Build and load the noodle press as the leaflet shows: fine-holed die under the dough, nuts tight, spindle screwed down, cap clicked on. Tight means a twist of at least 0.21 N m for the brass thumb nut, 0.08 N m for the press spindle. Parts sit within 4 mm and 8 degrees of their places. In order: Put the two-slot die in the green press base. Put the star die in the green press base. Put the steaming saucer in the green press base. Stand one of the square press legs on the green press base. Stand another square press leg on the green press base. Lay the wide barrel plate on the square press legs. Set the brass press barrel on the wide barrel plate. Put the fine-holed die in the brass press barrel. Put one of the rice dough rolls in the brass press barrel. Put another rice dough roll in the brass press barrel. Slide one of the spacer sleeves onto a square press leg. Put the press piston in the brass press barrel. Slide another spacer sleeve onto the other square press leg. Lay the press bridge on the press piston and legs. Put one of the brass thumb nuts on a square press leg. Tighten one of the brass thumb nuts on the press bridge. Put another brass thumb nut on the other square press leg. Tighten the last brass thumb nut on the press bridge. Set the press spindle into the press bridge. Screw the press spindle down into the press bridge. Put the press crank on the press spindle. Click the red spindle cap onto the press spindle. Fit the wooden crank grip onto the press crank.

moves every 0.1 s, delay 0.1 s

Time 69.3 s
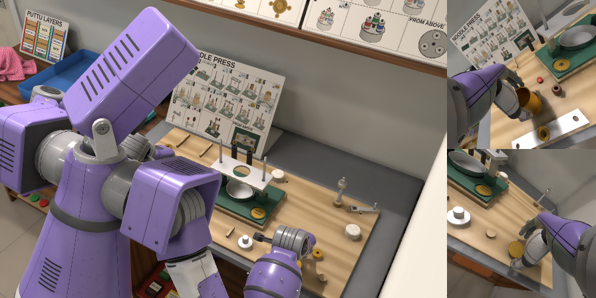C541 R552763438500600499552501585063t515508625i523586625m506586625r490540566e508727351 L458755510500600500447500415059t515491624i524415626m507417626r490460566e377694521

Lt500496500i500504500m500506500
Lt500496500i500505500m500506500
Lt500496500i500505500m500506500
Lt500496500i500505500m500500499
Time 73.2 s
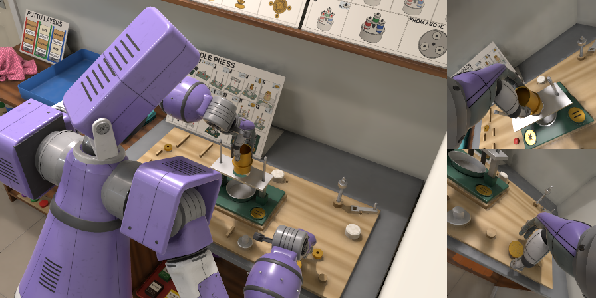C541 R552763438500600499552501585063t515508625i523586625m506586625r490540566e508727351 L518722503500600500448500415044t515484624i525425625m507424625r490457556e437672516

L500503500499500501500
L500504500
L500505500
L500504500
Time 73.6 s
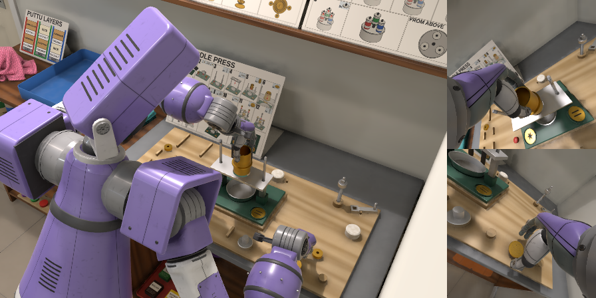C541 R552763438500600499552501585063t515508625i523586625m506586625r490540566e508727351 L518724503499600499448499415044t515484624i525425625m507424625r490457556e437672516

L500504500
L500504500
L500504500
L500504500
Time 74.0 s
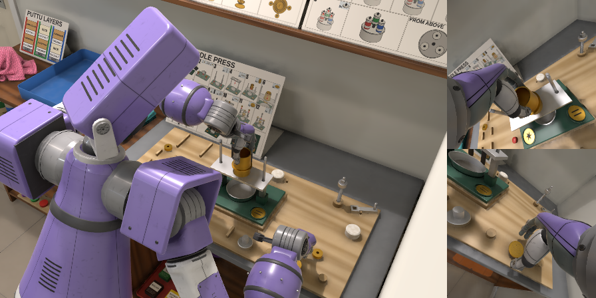C541 R552763438500600499552501585063t515508625i523586625m506586625r490540566e508727351 L518726503499600499448499415044t515484624i525425625m507424625r490457556e437674516

L500504499
L500504499
L500504500
L500505500
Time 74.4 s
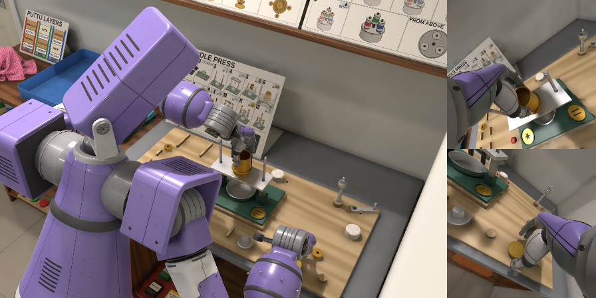C541 R552763438500600499552501585063t515508625i523586625m506586625r490540566e508727351 L518728503499600499448499415044t515484624i525425625m507424625r490457556e437675516

L500505500
L500504500
L500503500
L499503500
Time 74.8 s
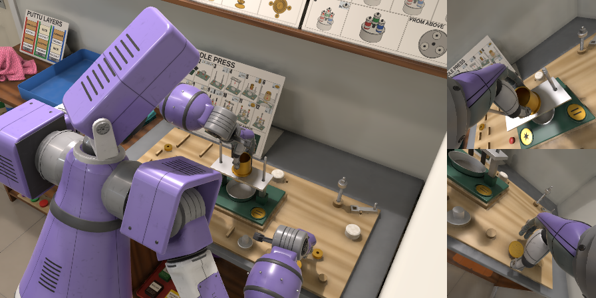C541 R552763438500600499552501585063t515508625i523586625m506586625r490540566e508727351 L518731503499600499448499415044t515484624i525425625m507424625r490457556e437676516

L500502500
L500501500
hold
hold
